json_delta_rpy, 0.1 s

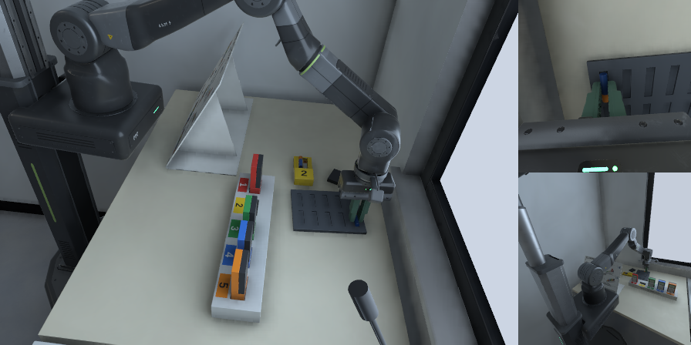R 735 -129 22, 0 0 -100, -99 -17 0, 9. Base. Camera 593 -806 675, -11 76 -64, 98 19 5

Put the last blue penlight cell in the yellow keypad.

{"arm": {"position": {"x": -2.3, "y": 2.6, "z": 8.5}, "grip": 0.00}}
